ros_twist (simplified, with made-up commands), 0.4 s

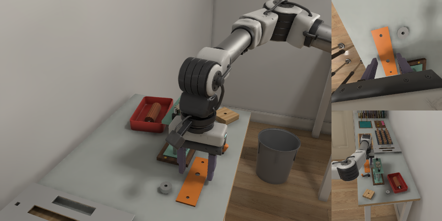R 643 287 27, 0 0 -100, 99 15 0, 54. Base. Camera 449 726 451, 46 -74 -49, -86 -51 -2

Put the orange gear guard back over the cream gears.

twist: {linear: {x: 0.000, y: 0.000, z: -0.033}, angular: {x: -0.01, y: -0.02, z: 0.02}}
gripper: {position: 0.014}
cmd_vel: {linear: {x: 0.000, y: 0.000}, angular: {z: 0.000}}
